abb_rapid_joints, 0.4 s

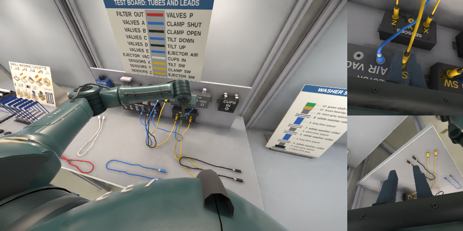R joints 120 118 -101 122 106 -97 -52, 261 -437 281, 19 34 -92, -88 47 -1, 28. L joints 74 28 -82 98 43 -80 72, 571 85 199, 58 0 -81, -1 100 -1, 11. Torso joints 500. Base. Head 15 45. Camera 108 21 590, 68 18 -71, 26 -97 0
T_ROB_R: MoveAbsJ [120.1,118.4,-100.7,122.4,105.7,-97.1,-52.3], vmax, fine, tool0;
T_ROB_R: g_MoveTo 28.3;
T_ROB_L: MoveAbsJ [74.0,28.1,-81.7,98.1,42.5,-79.8,71.6], vmax, fine, tool0;
T_ROB_L: g_MoveTo 10.7;
Set_torso [499.7];
Set_base [0.0,0.0,0.0];
Set_head [15.0,45.0];

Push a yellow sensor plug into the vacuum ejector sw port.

T_ROB_R: MoveAbsJ [120.1,118.2,-100.8,122.4,105.7,-97.1,-52.2], vmax, fine, tool0;
T_ROB_L: MoveAbsJ [74.1,27.1,-81.4,94.0,42.6,-77.8,69.2], vmax, fine, tool0;
T_ROB_L: g_MoveTo 0.4;
